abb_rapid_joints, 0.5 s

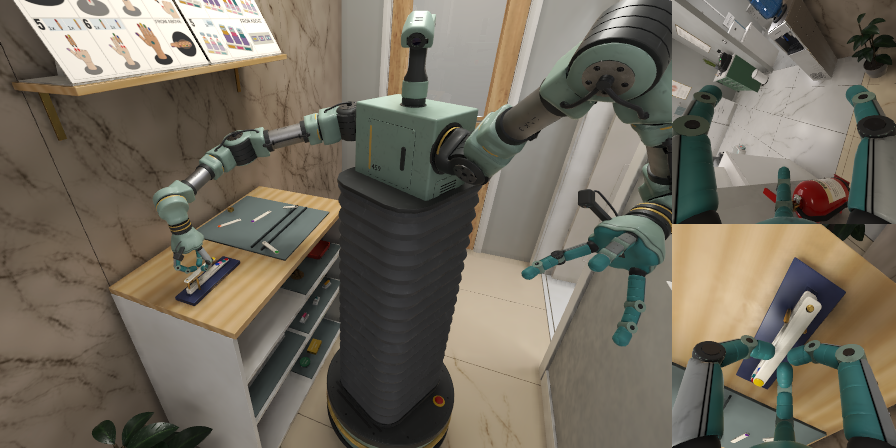R joints 76 40 -96 61 -114 91 -125, 566 -343 65, -10 5 -99, 47 -88 -10, 15, tips 0 -20 133, 9 8 131, -12 8 131. L joints 147 36 85 130 34 131 33, 250 524 392, 90 -13 -41, -26 -92 -30, 142, tips 0 82 147, 71 -41 147, -71 -41 147. Torso joints 499. Base. Camera 761 601 732, -53 -68 -51, -78 63 -1
T_ROB_R: MoveAbsJ [76.1,39.7,-95.7,60.7,-114.2,91.1,-125.1], vmax, fine, tool0;
T_ROB_R: g_MoveTo 14.5;
T_ROB_R: Set_thumb [0.0,-19.6,132.9];
T_ROB_R: Set_index [9.2,7.8,130.8];
T_ROB_R: Set_middle [-11.7,7.9,130.9];
T_ROB_L: MoveAbsJ [146.7,35.9,85.3,129.7,34.4,131.1,32.9], vmax, fine, tool0;
T_ROB_L: g_MoveTo 142.1;
T_ROB_L: Set_thumb [0.0,82.0,146.6];
T_ROB_L: Set_index [71.1,-41.0,146.5];
T_ROB_L: Set_middle [-71.1,-41.0,146.5];
Set_torso [498.9];
Set_base [0.0,0.0,0.0];

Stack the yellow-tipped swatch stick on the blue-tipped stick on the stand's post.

T_ROB_R: MoveAbsJ [75.3,38.5,-95.9,58.5,-114.0,90.9,-125.4], vmax, fine, tool0;
T_ROB_R: g_MoveTo 0.3;
T_ROB_R: Set_thumb [0.0,-15.9,130.7];
T_ROB_R: Set_index [8.5,5.4,129.8];
T_ROB_R: Set_middle [-12.0,6.2,131.0];
Set_base [0.1,0.1,0.0];
